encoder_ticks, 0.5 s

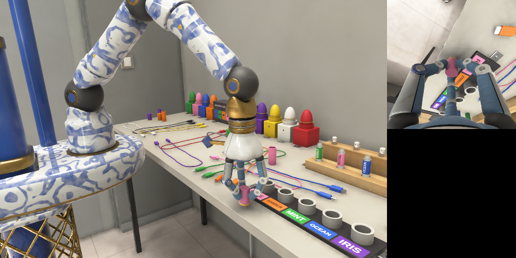R joints 51 41 -12 95 10 45 -67, 310 -433 40, 0 -1 -100, 100 -1 0, 19, tips 0 -16 147, 15 9 147, -16 9 147. Torso joints 554. Base. Camera -71 -895 360, 47 84 -26, 86 -50 -7
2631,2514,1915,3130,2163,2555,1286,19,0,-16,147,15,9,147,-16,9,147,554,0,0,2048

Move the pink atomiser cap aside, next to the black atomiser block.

2633,2524,1917,3132,2165,2543,1285,4,0,-8,143,1,2,140,-1,2,140,554,0,0,2048
